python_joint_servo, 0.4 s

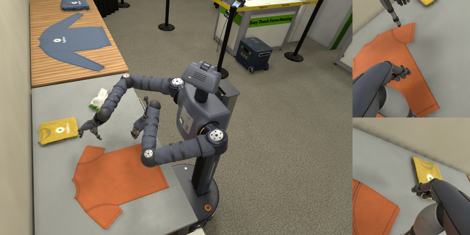R joints 81 44 -87 96 46 -84 87, 620 -246 912, 0 0 -100, 86 -52 0, 96, tips 15 -12 123, 21 106 124, 4 106 125, -13 107 122, -28 104 102. L joints 76 -10 -84 109 54 -108 113, 317 -165 938, -21 -9 -97, -98 1 21, 96, tips 15 12 123, 21 -106 124, 4 -106 125, -13 -107 122, -28 -104 102. Torso joints 663. Base. Camera 624 785 2026, -35 -63 -69, -91 42 8
right.servo_j([1.413, 0.763, -1.523, 1.684, 0.805, -1.467, 1.515])
right.gripper.move(0.096)
right.move_thumb(0.015, -0.012, 0.123)
right.move_index(0.021, 0.106, 0.124)
right.move_middle(0.004, 0.106, 0.125)
right.move_ring(-0.013, 0.107, 0.122)
right.move_little(-0.028, 0.104, 0.102)
left.servo_j([1.326, -0.182, -1.473, 1.909, 0.946, -1.892, 1.967])
left.gripper.move(0.096)
left.move_thumb(0.015, 0.012, 0.123)
left.move_index(0.021, -0.106, 0.124)
left.move_middle(0.004, -0.106, 0.125)
left.move_ring(-0.013, -0.107, 0.122)
left.move_little(-0.028, -0.104, 0.102)
torso.move(0.663)
base.move(0.000, 0.000, 0.000)

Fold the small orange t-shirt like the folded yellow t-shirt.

left.servo_j([1.425, -0.275, -1.642, 1.908, 0.911, -1.889, 2.085])
